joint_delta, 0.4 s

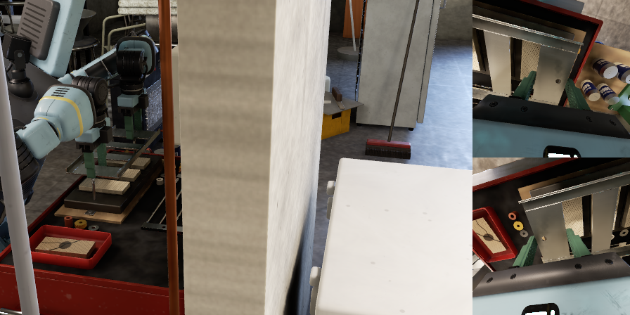R joints 139 35 -81 117 -65 100 -95, 387 -120 122, 1 1 -100, 0 100 1, 59. L joints 150 41 -94 120 119 -92 79, 384 149 121, 1 -2 -100, -1 100 -2, 59. Torso joints 386. Base. Camera 1052 -1462 798, -20 89 -40, 98 22 1

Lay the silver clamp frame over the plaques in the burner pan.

R497501493522499485518487 L495505496522499506506486
